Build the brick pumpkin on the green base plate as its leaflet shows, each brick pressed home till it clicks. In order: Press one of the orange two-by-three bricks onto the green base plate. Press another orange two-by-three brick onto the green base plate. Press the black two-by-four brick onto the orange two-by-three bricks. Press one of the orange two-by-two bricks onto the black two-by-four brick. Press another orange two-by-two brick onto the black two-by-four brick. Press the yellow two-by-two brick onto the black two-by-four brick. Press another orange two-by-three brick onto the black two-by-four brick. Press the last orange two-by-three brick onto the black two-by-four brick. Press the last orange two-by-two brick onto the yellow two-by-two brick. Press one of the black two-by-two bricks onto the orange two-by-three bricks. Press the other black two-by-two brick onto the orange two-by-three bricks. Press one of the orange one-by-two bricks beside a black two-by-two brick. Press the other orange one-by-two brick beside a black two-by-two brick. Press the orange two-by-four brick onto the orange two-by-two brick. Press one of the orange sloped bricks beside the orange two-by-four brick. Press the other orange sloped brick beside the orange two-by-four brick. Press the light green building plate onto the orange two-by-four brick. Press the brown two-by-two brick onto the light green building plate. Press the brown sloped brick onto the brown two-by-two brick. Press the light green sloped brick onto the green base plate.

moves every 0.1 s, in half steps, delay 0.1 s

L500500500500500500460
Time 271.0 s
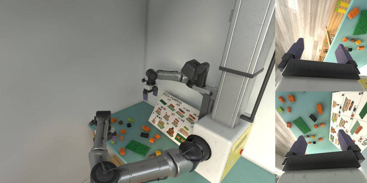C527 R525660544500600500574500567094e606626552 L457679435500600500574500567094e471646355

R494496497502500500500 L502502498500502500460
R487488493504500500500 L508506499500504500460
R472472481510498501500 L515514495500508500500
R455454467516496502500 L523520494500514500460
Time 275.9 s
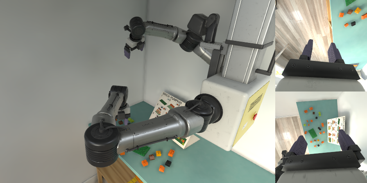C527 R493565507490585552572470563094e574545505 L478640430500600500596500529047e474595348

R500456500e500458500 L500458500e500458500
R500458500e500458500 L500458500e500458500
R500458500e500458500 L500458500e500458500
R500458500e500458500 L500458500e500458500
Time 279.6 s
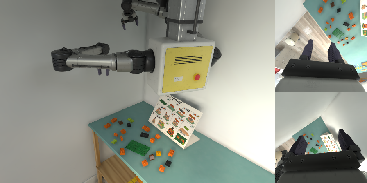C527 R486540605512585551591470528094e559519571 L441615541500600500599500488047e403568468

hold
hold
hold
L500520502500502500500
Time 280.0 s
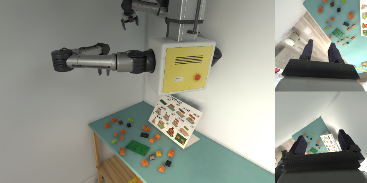C527 R486540605512585552591470528094e559519571 L441615540500600500599500488047e404568468

L499546506500504500500
L499584510500508500500
L497614514500512500500
L496636516500516500500
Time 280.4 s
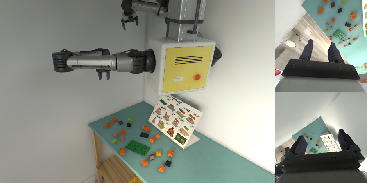C527 R486540605512585552591470528094e559519571 L441627542500600500599500484047e403570469

L496642518500518500500
L498642518502520500500e503536549
L498642516502522500500e507536557
L496642516502524500500e510548557
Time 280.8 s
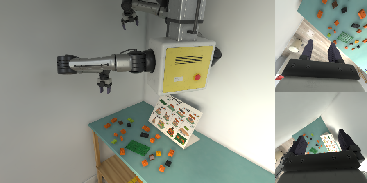C527 R486540605512585551591470528094e559519571 L440656546500600500596500471047e404578478

L496644518500524500500e514556560
L496642518500524500500
L496642518502524500500
L496644518502522500500
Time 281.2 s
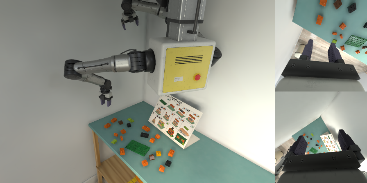C527 R486540605512585552591470528094e559519571 L439685549500600499589500455047e407588490

L496642518500520500500e540574564
L498638518500516500500e546576561
L496628518502514500500e551578553
L497602510502510500500
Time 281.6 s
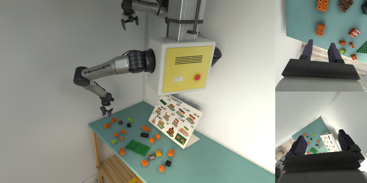C527 R486540605512585552591470528094e559519571 L439714552500600499583499444047e415604503

L499566506
L498530504
L498510502
hold
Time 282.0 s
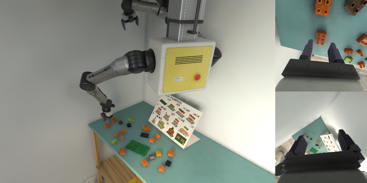C527 R486540605512585551591470528094e559519571 L438726553500600500581500441047e422614508

hold
L500510500
L500522500
L500538500500498500500
L500546502
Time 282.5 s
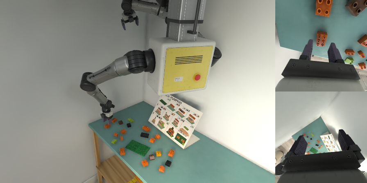C527 R486540605512585552591470528094e559519571 L438728553500600500581500441047e423616508

L500544500500498502500
L500530500
L500514500
hold
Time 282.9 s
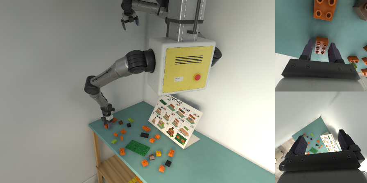C527 R486540605512585551591470528094e559519571 L438737553500600500582500442047e428622510

hold
L500500500500500500460
L500500500500500500460
L500500500500500500460
hold
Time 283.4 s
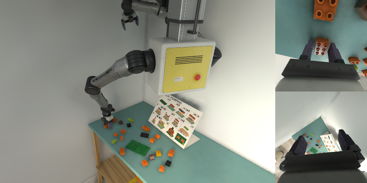C527 R486540605512585552591470528094e559519571 L438737553499600500582500442046e428622510

L500500500500500500463
hold
hold
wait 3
L500482498500502500500
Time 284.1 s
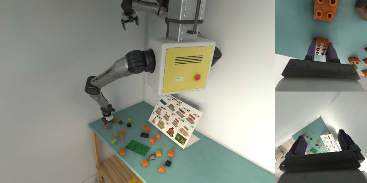C527 R486540605512585551591470528094e559519571 L438737553499600500582500442031e428622510

L507462493500508500500e474466495
L529450469500524500500
L558452441500542498500
L585470416498558498500
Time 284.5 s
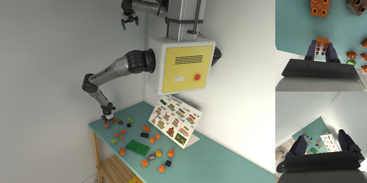C527 R486540605512585552591470528094e559518571 L440731551499600500577501436031e424617509

L596488405498568500500
L602498401500576500500
L604500402500580500500e507516495
L602500401500582500500e513524495
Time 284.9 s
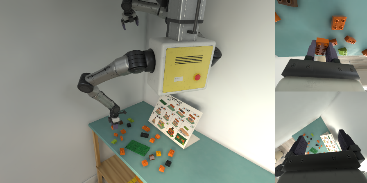C527 R486540605512585551591470528094e559519571 L459727533500600500541500409031e420615503

L602498403500582500500e517536488
L600498399498578500500e523548472
L600498401498572500500e528552477
L597500407500564500500e535558471
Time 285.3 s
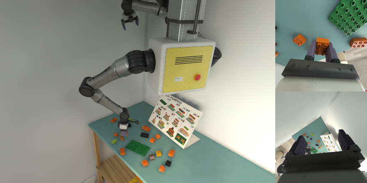C527 R486540605512585551591470528094e559519571 L479726513499600500484500401031e423622500

L591504414500552500500e539558474
L563516436500534500500
L533526467500518500500
L509526491
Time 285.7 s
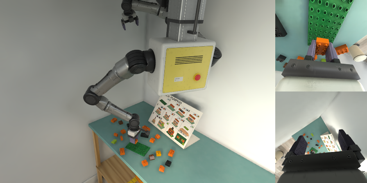C527 R486540605512585551591470528094e559519571 L497727495499600500449500414031e431633495

L502520498
L500512500
L500508502
L500504500
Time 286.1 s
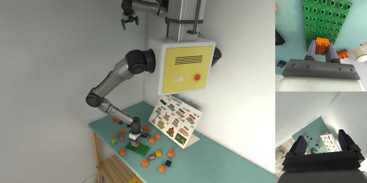C527 R486540605512585551591470528094e559519571 L498732494499600500447500415031e434636495

hold
hold
hold
L498506504
L497512506500498500500
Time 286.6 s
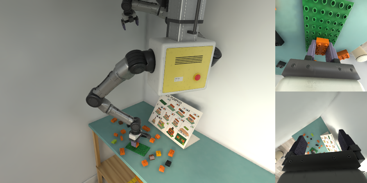C527 R486540605512585552591470528094e559519571 L498732494499600500447500415031e434636495

L499516506
L500516502
L500516498
L500520498
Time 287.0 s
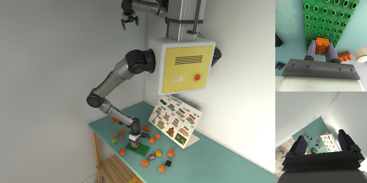C527 R486540605512585552591470528094e559519571 L498734495500600500448500415031e435637495

hold
hold
L500520498500500500500
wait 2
L500512498
L500504498
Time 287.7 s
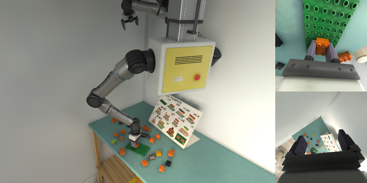C527 R486540605512585551591470528094e559519571 L498735495500600500448500415031e435637495

L502502496
L503502494500498500500
hold
L500506498
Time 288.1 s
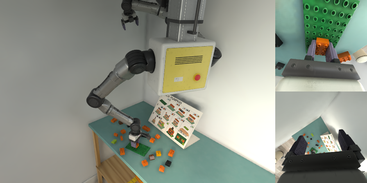C527 R486540605512585552591470528094e559519571 L498734495500600500448500415031e435637495

L500512500
L500520500
L500518500
hold
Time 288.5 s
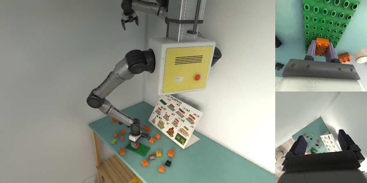C527 R486540605512585552591470528094e559519571 L498736494500600500448500414031e435637495

hold
L500506500500500500512
L500500500500500500515
L500498500
hold
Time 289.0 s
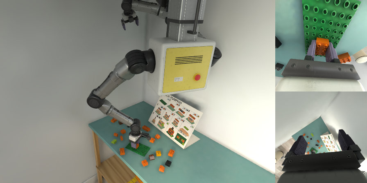C527 R486540605512585551591470528094e559519571 L498736494500600500448500414031e435638494

hold
hold
hold
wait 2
L500482500
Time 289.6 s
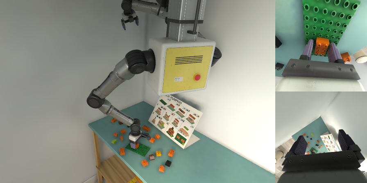C527 R486540605512585552591470528094e559519571 L498735494500600500448500414046e435637495

L506462499500496500500
L537448492500474500500e499502490
L574448481500448500500e524528476
L611464471500426500500e554556459
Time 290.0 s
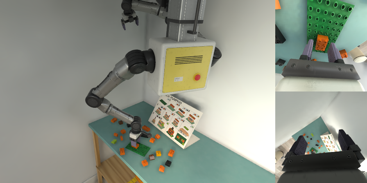C527 R486540605512585552591470528094e559519571 L501729494500600500454500411046e434636494

L624484468500410500500e578572443
L626494468500404500500e593574435
L622496470500402500500e597568429
L622496470500402500500e604560426
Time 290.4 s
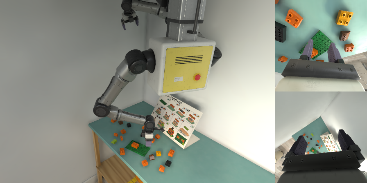C527 R486540605512585551591470528094e559519571 L524724488500600500512500401046e448649483

L624496468500404498500e614550423
L628496468500410498500e620540425
L620498469500424500500e619528435
L589510478500450500500e591518457
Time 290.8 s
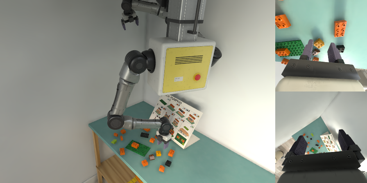C527 R486540605512585551591470528094e559519571 L550723481500600499571499430046e471660468

L550520487502474500500e552508479
L515518495502490500500
hold
hold
